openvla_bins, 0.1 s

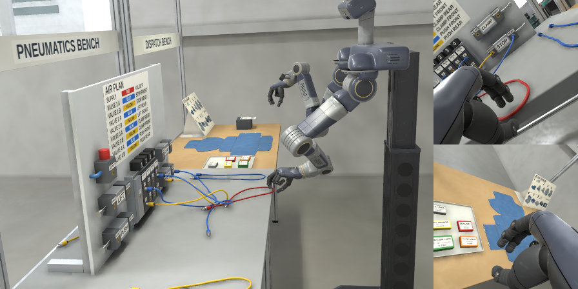R 303 -214 2488, -9 92 38, -68 -34 65, 27, tips 15 26 124, 24 68 126, 6 68 125, -10 40 66, -21 39 59. L 255 190 2108, -49 82 30, 85 53 -3, 25, tips 15 -29 123, 24 -69 125, 6 -69 124, -10 -40 65, -21 -39 59. Base. Camera 1557, -5 -97 -24

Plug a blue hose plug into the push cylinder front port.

128 128 128 128 128 128 72 128 128 128 128 128 128 128 128 128 128 128 128 128 128 128 128 129 128 128 128 128 57 128 128 128 128 128 128 128 128 128 128 128 128 128 128 128 128 128 128
